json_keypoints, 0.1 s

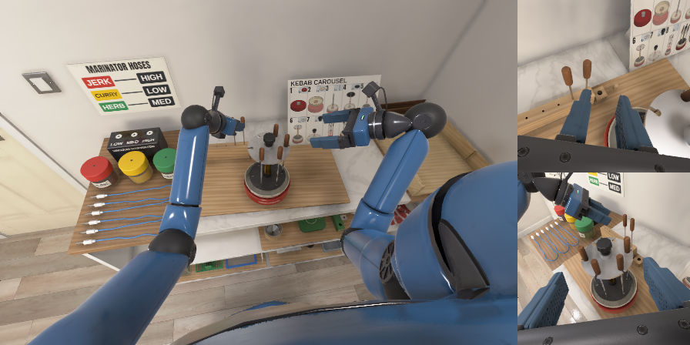R 476 -331 1278, 62 61 -49, 70 -71 0, 94. L 690 -141 1168, 50 -55 -67, -74 -68 0, 32. Base. Camera 100 -24 1709, 56 -19 -81, -32 -95 0
{"right": {"points": [401.1, -404.5, 1336.1, 435.7, -290.4, 1277.7, 515.8, -371.5, 1277.9]}, "left": {"points": [629.3, -74.4, 1247.9, 670.5, -158.3, 1168.1, 708.9, -122.9, 1167.9]}, "base": [0.0, 0.0, 0.000]}

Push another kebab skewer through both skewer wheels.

{"right": {"points": [401.1, -404.6, 1336.1, 435.6, -290.4, 1277.7, 515.8, -371.5, 1277.9]}, "left": {"points": [672.3, -72.6, 1231.5, 721.3, -152.1, 1151.7, 756.2, -113.3, 1151.5]}, "base": [0.0, 0.1, 0.000]}
